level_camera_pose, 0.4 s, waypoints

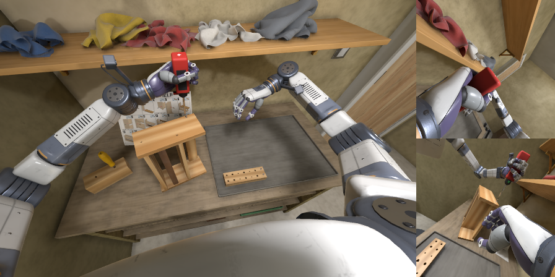R 143 424 448, -33 90 -28, -90 -39 -20, 30, tips 15 24 124, 21 69 125, 4 69 126, -12 70 122, -28 72 109. L -36 219 409, 98 -7 -18, -17 13 -98, 0, tips 22 -41 119, 21 -54 120, 6 -43 118, -11 -42 111, -27 -61 110. Base. Head -14 52. Camera 737, 0 79 62, 100 0 0
R536606362467590472410461480030t500500500i500500500m500500500r500500500l500500500 L491555352598493482483513402000t500500500i500500500m500500500r500500500l500500500 B500500500 E500500

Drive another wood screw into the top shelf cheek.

R536606362467590472410461480031 L490561354598489482483509402000t499462475i499520492m500503499r500501499l504504499 E501500
